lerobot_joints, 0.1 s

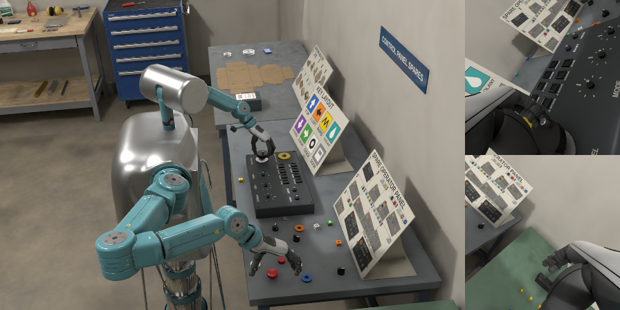R joints 75 116 -68 140 82 -55 31, 308 -417 319, 0 0 -100, 100 0 0, 96, tips 15 -12 123, 21 106 124, 4 106 125. L joints 55 88 -87 81 138 -31 -69, 380 540 98, 0 0 -100, -89 46 0, 46, tips 16 -14 125, 24 -75 125, 6 -76 126. Torso joints 415. Base. Camera 193 -1400 1304, 2 85 -53, 100 -6 -6
{"right_j1.pos": 75.4, "right_j2.pos": 116.3, "right_j3.pos": -67.7, "right_j4.pos": 139.5, "right_j5.pos": 82.1, "right_j6.pos": -55.0, "right_j7.pos": 30.5, "right_grip.pos": 100, "right_thumb_x.pos": 15.1, "right_thumb_y.pos": -12.0, "right_thumb_z.pos": 123.1, "right_index_x.pos": 21.2, "right_index_y.pos": 105.7, "right_index_z.pos": 124.2, "right_middle_x.pos": 4.1, "right_middle_y.pos": 106.3, "right_middle_z.pos": 125.3, "left_j1.pos": 54.9, "left_j2.pos": 88.1, "left_j3.pos": -87.2, "left_j4.pos": 81.4, "left_j5.pos": 138.3, "left_j6.pos": -30.7, "left_j7.pos": -69.3, "left_grip.pos": 48, "left_thumb_x.pos": 15.7, "left_thumb_y.pos": -14.3, "left_thumb_z.pos": 124.6, "left_index_x.pos": 23.9, "left_index_y.pos": -75.0, "left_index_z.pos": 125.4, "left_middle_x.pos": 6.5, "left_middle_y.pos": -75.9, "left_middle_z.pos": 125.6, "t1.pos": 414.9, "forward.pos": 0.0, "left.pos": 0.0, "turn_left.pos": 0.0}

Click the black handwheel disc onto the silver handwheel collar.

{"right_j1.pos": 75.4, "right_j2.pos": 116.4, "right_j3.pos": -67.8, "right_j4.pos": 139.5, "right_j5.pos": 82.1, "right_j6.pos": -55.0, "right_j7.pos": 30.5, "right_grip.pos": 100, "right_thumb_x.pos": 15.0, "right_thumb_y.pos": -11.9, "right_thumb_z.pos": 123.1, "right_index_x.pos": 21.2, "right_index_y.pos": 105.6, "right_index_z.pos": 124.3, "right_middle_x.pos": 4.0, "right_middle_y.pos": 106.1, "right_middle_z.pos": 125.3, "left_j1.pos": 54.3, "left_j2.pos": 87.3, "left_j3.pos": -87.2, "left_j4.pos": 78.8, "left_j5.pos": 141.1, "left_j6.pos": -32.4, "left_j7.pos": -73.7, "left_grip.pos": 33, "left_thumb_x.pos": 16.2, "left_thumb_y.pos": -20.2, "left_thumb_z.pos": 124.3, "left_index_x.pos": 23.1, "left_index_y.pos": -72.5, "left_index_z.pos": 124.5, "left_middle_x.pos": 6.4, "left_middle_y.pos": -72.5, "left_middle_z.pos": 124.4, "t1.pos": 414.9, "forward.pos": 0.0, "left.pos": 0.3, "turn_left.pos": 0.0}
